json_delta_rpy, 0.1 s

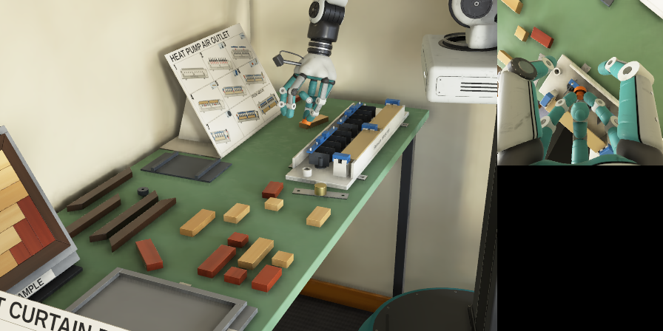R 438 60 132, 15 30 -94, -51 -80 -33, 52, tips 0 -68 147, 54 -18 147, 8 11 148, 13 -17 93, -13 -4 148. Base. Camera 259 1653 688, 19 -90 -40, -98 -19 -3

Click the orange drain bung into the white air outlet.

{"arm": {"position": {"x": 0.4, "y": -5.4, "z": 0.8}, "rotation": {"roll": 1.3, "pitch": -2.8, "yaw": 1.3}, "grip": 0.24}}
